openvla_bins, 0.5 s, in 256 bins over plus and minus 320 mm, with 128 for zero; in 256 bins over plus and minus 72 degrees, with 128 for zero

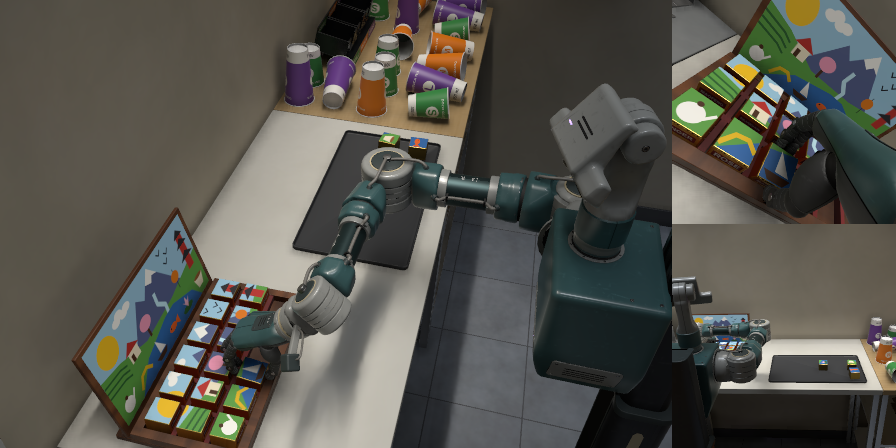R -146 253 1194, -10 73 68, -97 -23 12, 45, tips 15 17 124, 24 76 125, 6 76 125, -10 42 56, -22 41 51. Base. Camera 1032, 0 -75 -66

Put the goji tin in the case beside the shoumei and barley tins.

139 103 135 128 138 136 134 128 127 128 128 129 128 128 129 128 128 127 130 128 127 130 128 128 128
